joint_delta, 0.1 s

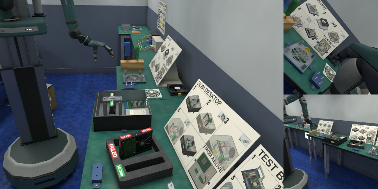R joints -71 53 120 -47 -6, 224 516 195, 15 26 -95, 23 93 29, 96, tips 15 -12 123, 20 105 124, 4 99 126. Torso joints 857. Base. Camera 1580 168 661, -80 37 -47, 41 91 2

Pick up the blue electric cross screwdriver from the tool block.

Rt500499499i500501500m499507499 B500500500
